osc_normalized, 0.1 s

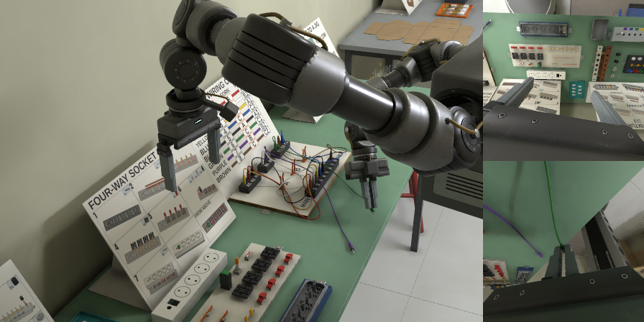R 377 -125 55, -41 41 -82, -64 -76 -6, 7. L 450 470 429, 0 0 -100, 0 100 0, 110. Base. Camera -252 1170 998, 56 -67 -49, -78 -62 -5

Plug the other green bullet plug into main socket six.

[0.042, -0.076, 0.064, -0.011, -0.083, 0.046, 0.99, 0.000, 0.000, 0.000, 0.000, 0.000, 0.000, -1.00, 0.000, 0.000, 0.000]
